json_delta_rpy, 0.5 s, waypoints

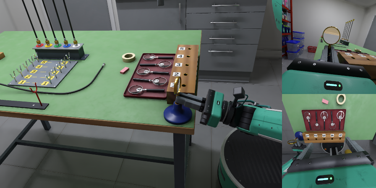R 578 -4 293, 0 0 -100, 0 -100 0, 110. L 530 278 71, 94 -27 22, -27 -96 0, 9. Camera 567 851 517, 11 -80 -59, -99 -7 -10

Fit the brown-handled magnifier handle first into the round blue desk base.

{"right": {"position": {"x": -0.3, "y": 0.0, "z": 0.1}, "rotation": {"roll": 0.1, "pitch": -0.1, "yaw": 0.0}}, "left": {"position": {"x": 0.2, "y": -0.3, "z": -2.2}, "rotation": {"roll": -0.1, "pitch": -0.4, "yaw": 0.1}, "grip": 0.00}}
